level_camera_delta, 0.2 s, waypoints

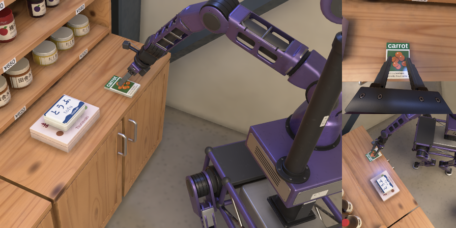R -94 1055 1287, -46 85 25, 47 0 88, 40. Camera 1097, 6 69 72, 100 -8 0

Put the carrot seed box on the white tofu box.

R480507509495496490500
